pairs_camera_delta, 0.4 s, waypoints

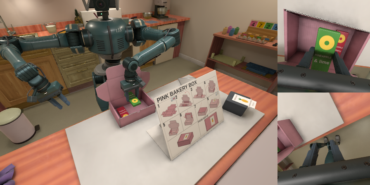R -379 62 674, 36 68 64, -90 43 4, 34. L -38 30 774, 2 80 61, -86 31 -39, 49. Base. Camera 1426, -1 -79 -61

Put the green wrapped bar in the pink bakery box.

R: position x=+0 y=+0 z=+0 | L: position x=+1 y=+62 z=+49 rotation rx=+0.1 ry=+0.0 rz=+0.0 grip=-2 | base forward=+0 left=+0 turn_left=+0.0
